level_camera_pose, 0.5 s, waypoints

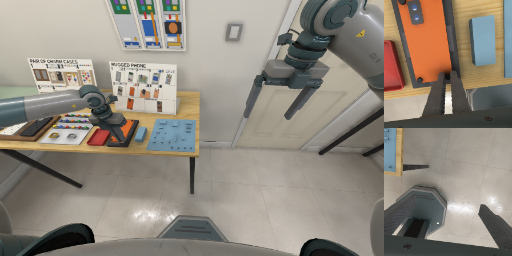R 255 293 321, 0 100 0, 100 0 -5, 128. L -368 535 399, 0 100 0, 100 0 -4, 11. Base. Camera 1381, 0 75 66, 100 0 0
R564573330500600500600500495128 L408634350500600500600500496011 B500500500

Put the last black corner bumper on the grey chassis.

L408635350500600500600500496016
